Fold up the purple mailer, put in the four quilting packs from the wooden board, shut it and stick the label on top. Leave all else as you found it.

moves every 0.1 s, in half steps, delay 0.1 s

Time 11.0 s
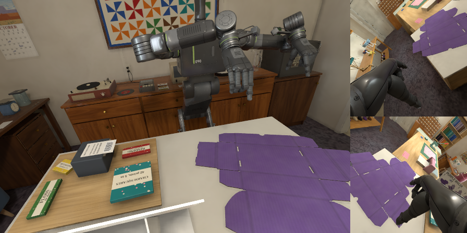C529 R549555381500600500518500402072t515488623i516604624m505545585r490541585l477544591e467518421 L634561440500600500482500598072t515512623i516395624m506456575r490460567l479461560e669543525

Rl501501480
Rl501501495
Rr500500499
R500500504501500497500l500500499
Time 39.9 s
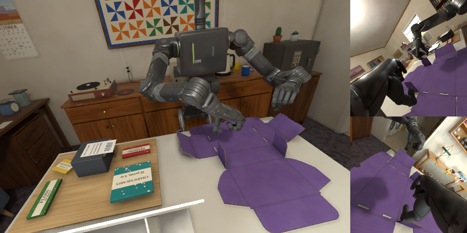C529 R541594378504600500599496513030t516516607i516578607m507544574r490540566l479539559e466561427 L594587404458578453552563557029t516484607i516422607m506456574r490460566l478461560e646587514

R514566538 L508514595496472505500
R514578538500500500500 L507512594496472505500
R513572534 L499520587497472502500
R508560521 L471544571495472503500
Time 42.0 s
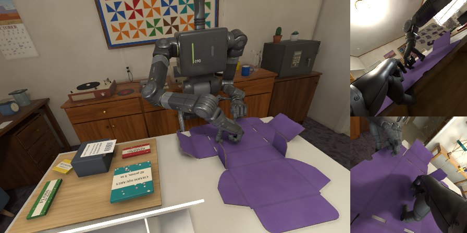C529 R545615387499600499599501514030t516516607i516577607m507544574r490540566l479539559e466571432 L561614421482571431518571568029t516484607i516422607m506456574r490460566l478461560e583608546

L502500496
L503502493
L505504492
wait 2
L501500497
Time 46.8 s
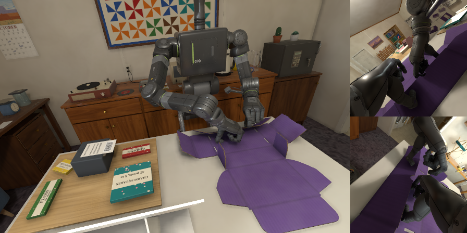C529 R545615387500600499599500514030t516516607i516578608m507544574r490540566l479539559e466571432 L565603393488589456523545586036t517490609i516422607m506456574r490460566l478461560e607606497

Lt499506496
Lt499504496
Lt499502495
Ri500500502 Lt498501495
Lt498501495
hold
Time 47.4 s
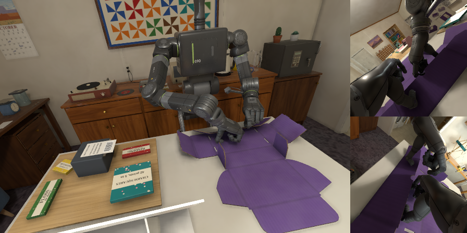C529 R545615387500600499599501514030t516516607i516578607m507544574r490540566l479539559e466571432 L565604393488590457523545587033t517488608i516422607m506456574r490460566l478461560e607606498

hold
hold
Lt497504496
hold
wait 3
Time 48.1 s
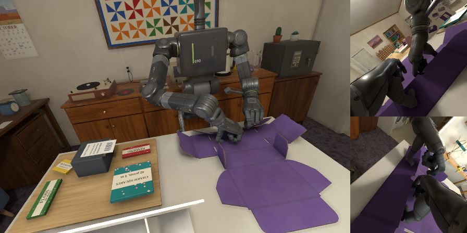C529 R545615387500600499599500514030t516516607i516578607m507544574r490540566l479539559e466571432 L565604393488589457523545586032t516486607i516422607m506456574r490460566l478461560e607606498

Rt501500500
hold
hold
hold
hold
hold
hold
Rt502500500 Lt497503497
Ri500500502
hold
hold
hold
hold
Rt500499500
hold
hold
hold
hold
hold
hold
hold
hold
hold
Rt499500500
hold
hold
hold
hold
Lt498503498
hold
hold
Ri500501502
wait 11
Ri500502501
hold
Rt501500500
Ri500501502
Rt501499500
hold
hold
hold
Lt498503499
hold
hold
hold
hold
hold
hold
Ri500500503
Rt501498501
hold
Rt501499500
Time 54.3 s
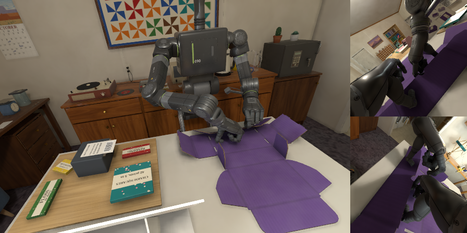C529 R545615387500600499599500514030t516516607i516577608m507544574r490540566l479539559e466571432 L565604393488589457523545586033t516487608i516422607m506456574r490460566l478461560e607606498

hold
hold
hold
Ri500502502
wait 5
Rt501500500
Rt501500500
Rt500500499
Rt500500499i500502501
Rt500499500 Lt499502499
Rt500499500
Rt500499500
hold
hold
Ri500501502
hold
hold
Lt498503500
hold
hold
Ri500501503
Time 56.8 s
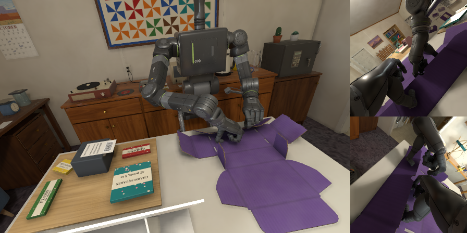C529 R545615387500600499599500514030t516516607i516578608m507544574r490540566l479539559e466571432 L565604393488589457523545586033t516488608i516422607m506456574r490460566l478461560e607606498

Rt499498501
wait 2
Rt499499500
hold
Ri500502502 L504520495502502499500
L504504502503506498500
L504492514508508498500
L501484532510506497500t497502499
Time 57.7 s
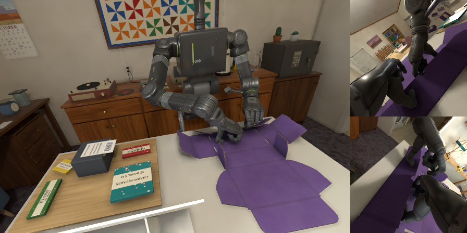C529 R545615387500600500599500514030t516516607i516578608m507544574r490540566l479539559e466571432 L565603394488590459525543587034t516488608i516422607m506456574r490460566l478461560e608605497

L495486545514500496500t500494498i500504500
L488496547516492495500t502492498i501505500
L485506544517486497500t502496500i500501500e490502503
L485510542517484497500t501497500i500501499m500500499r500500498l501500498e503498498
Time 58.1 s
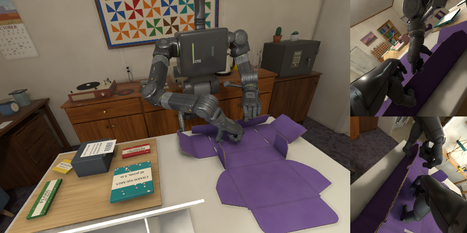C529 R545615387500600499599500514030t516516607i516577608m507544574r490540566l479539559e466571432 L564601403491594467524534591026t516483607i517426607m506456574r490460566l478461560e607606498

R496516500i499503502 L491510536520484495500t501494499i501504499m500500497r500500497e505494485
L499508522527484495500i501505499r500500497l500500497e506484459
L504508507535484495500t500498500i500502501m500500501r500500501l500500501e508474439
L511506498537486496500t501495500i500504501e511466433
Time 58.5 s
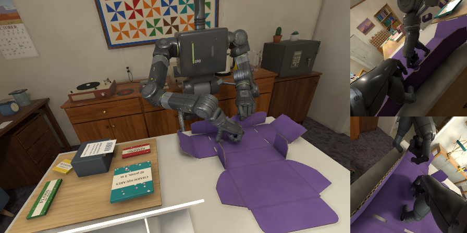C529 R545615387500600499599500514030t516516607i516577608m507544574r490540566l479539559e466571432 L563603410497598482513518597019t517477606i517430606m506456572r490460564l479461557e609603491

L511504498533488496500t501492500i500504501r500500502e512468442
L507502500520492498500t501492500i501505500e509478464
L503500501t500499500i501505500
Lt500501500
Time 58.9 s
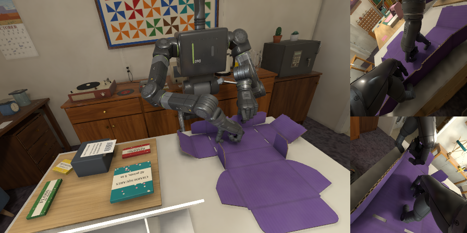C529 R545615387500600500599501514030t516516607i516577608m507544574r490540566l479539559e466571432 L565604410500600500507500600010t517471606i517434608m506456574r490460566l479461559e611599483

Lt499500500i500505500
Rt498500499i499503501 Lt500497500i500505500
Lt500496500i500505500
Lt501496500i501505500
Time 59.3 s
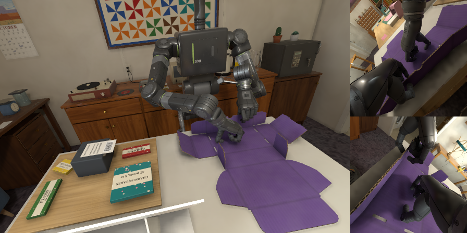C529 R545615387500600500599501514030t516516607i516578607m507544574r490540566l479539559e466571432 L565604410500600500506500600007t517470606i518440608m507456574r490460566l479461559e611598483

Rt499499500i499503502 Lt500496500i500505500
Lt500502500i500505500
Li501505500
Lt501495497i501504497m500500499r500500499l500500499
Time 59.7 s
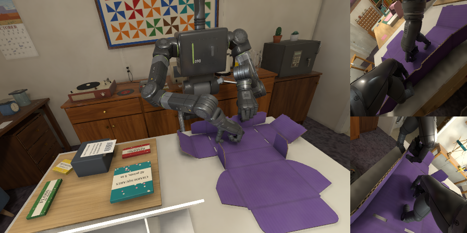C529 R545615387499600499599501514029t516517607i516578607m507544574r490540566l479539559e466571432 L565604410500600500507500600001t517468607i519446608m507456574r490460566l479461559e611599483

Lt501487494i502509493m500500497r500500497l500500497
Lt500500501i500500501m500500501r500500501l500500501
Ri499502503 Lt500497498i500505498m500500501r500500501l501500500
Lt501490494i502511493m500500498r500499498l501500499
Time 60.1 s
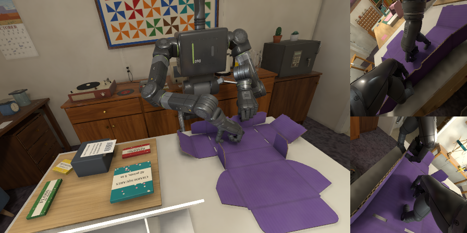C529 R545615387499600499599501514029t516516607i516578607m507544574r490540566l479539559e466571432 L565604410500600500506500600000t518465606i520449607m507456572r490460564l478461558e611599483

Lt502483490i504516488r500500497
Rt500499500 Lm500500497r500500497l500500497
Lt502482490i504517487m500500497r500500497
Ri499503503 Lm500500497l501499498
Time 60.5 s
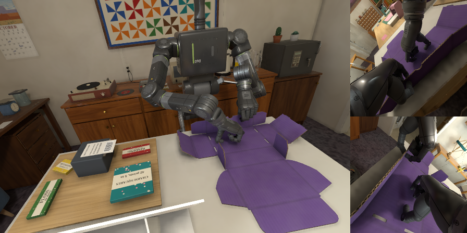C529 R545615387500600500599500514030t516516607i516578607m507544574r490540566l479539559e466571432 L565604410500600500506500600000t518465606i519450607m507456570r490460562l479461556e611599483

Rt500499500 Lm500500497r500500497l501499498
hold
L500504500i504517486m500500497r500499497l500500498
L500510500
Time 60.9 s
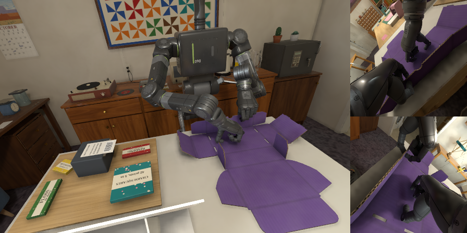C529 R545615387500600500599500514030t516516607i516577607m507544574r490540566l479539559e466571432 L565604410500600500506500600000t518465606i519450607m507456567r490460559l479460553e611599483

L500512500m500500497l500499498
L500514500
Ri499504502 Lm500499498r499499499l500499499
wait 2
R496486500t500494505i499509508 Li504517487r500498499
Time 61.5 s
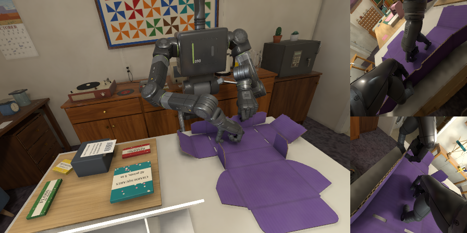C529 R545615387500600499599500514030t516516607i516578607m507544574r490540566l479539559e466571432 L565604410500600499506501600000t518465606i519450607m507455563r490458557l478458551e611599483

R496458500502502503500t501495504i498508507
R489442502503512501500t500492509i499514511
R480442505504524500500t499494511i500506509
R472446508506530499500t499496508i501500505
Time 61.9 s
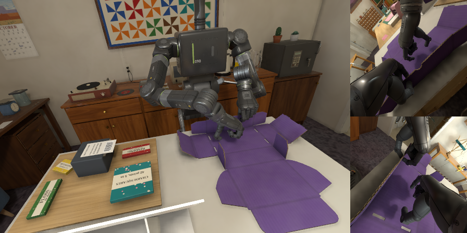C529 R544607387499600501600501509044t516508615i514591619m507544574r490540566l479539559e462569431 L565604410500600499506501600000t518465606i519450607m507455563r490457556l478458551e611599483

R474446507506530499500
R474448507506530499500t499500501
R474448507506532499500t499500500i500499500e458482504
R475448508506532499500
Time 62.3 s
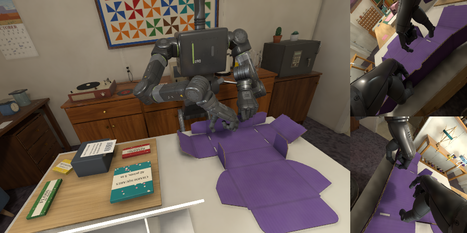C529 R538597389500600505599500487045t515506621i515589622m507544574r490540566l479539559e453566433 L565604410500600499506501600000t518465606i519450607m507455563r490457556l478458551e611599483

R474450511508530498500t499500500
R468468524508532498500
R458488539510536497500
R454500551511536496500
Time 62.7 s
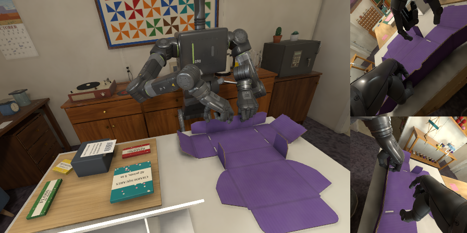C529 R533589392503600509595500468045t514506621i515588622m507544574r490540566l479539559e447564434 L565604410500600499506501600000t518465606i519450607m507455563r490457556l478458551e611599483

R454502551510536494500
R456502550511536496500
R456502550511538496500
R456500550511538496500
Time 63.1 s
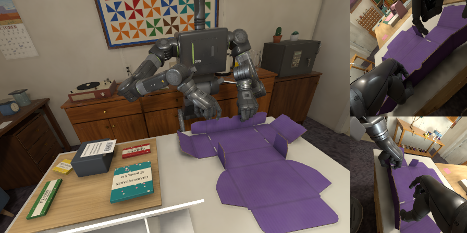C529 R523589403511598515582500442045t514506621i515588622m507544574r490540566l479539559e431566446 L565604410500600499506501600000t518465606i519450607m507455563r490457556l478458551e611599483

R456502550511536496500
R456502550511536496500
R456502550511536496500
R456500550511536496500
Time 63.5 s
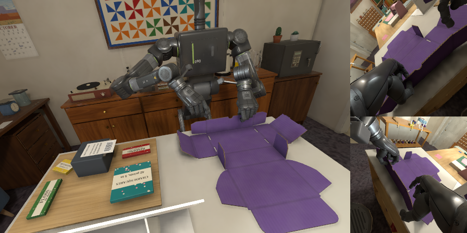C529 R514590414519597518564502423045t514506621i515588622m507544574r490540566l479539559e419564456 L565604410500600499506501600000t518465606i519450607m507455563r490457556l478458551e611599483

R459508548511534496500
R475544529508522498500
R493578511
R502564499
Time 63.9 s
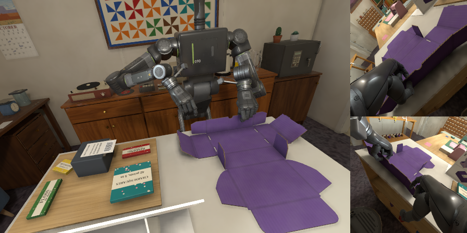C529 R507595422525595519548505412045t514506621i515588622m507544574r490540566l479539559e412562466 L565604410500600499506501600000t518465606i519450607m507455563r490457556l478458551e611599483

R503528498500500500500
hold
hold
hold
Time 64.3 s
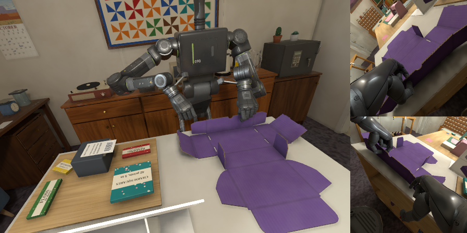C529 R508601422525595519547505412045t514506621i515588622m507544574r490540566l479539559e412564467 L565604410500600499506501600000t518465606i519450607m507455563r490457556l478458551e611599483

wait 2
R503500493
hold
R501500495
R501500497
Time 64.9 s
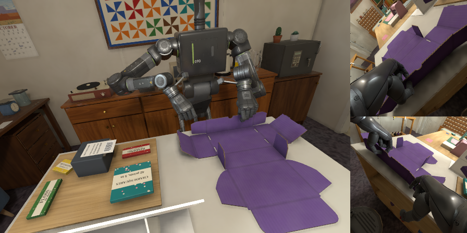C529 R508601421525595519547505412045t514506621i515588622m507544574r490540566l479539559e413564466 L565604410500600499506501600000t518465606i519450607m507455563r490457556l478458551e611599483

hold
hold
R495498480
R489498462
R492496451
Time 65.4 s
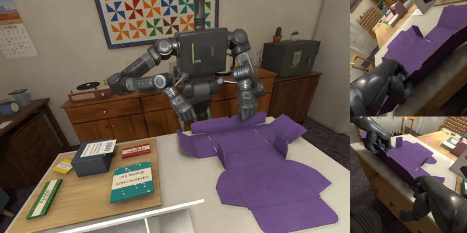C529 R507601419525595519547505412045t514506621i515588622m507544574r490540566l479539559e413564466 L565604410500600499506501600000t518465606i519450607m507455563r490457556l478458551e611599483

R498498450
R508496451
R518496452
R527496456
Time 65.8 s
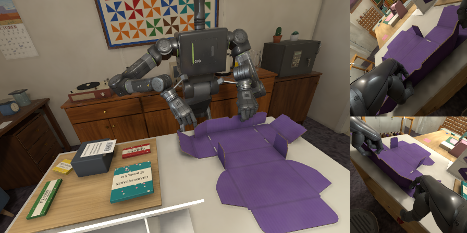C529 R507601409525595519548505412044t514506621i515587622m507544574r490540566l479539559e415565462 L565604410500600499506501600000t518465606i519450607m507455563r490457556l478458551e611599483

R533498461t502501498i500500498
R541500468t500501498
R548502476t501502497i500499496
R552502485t500503499i500498500
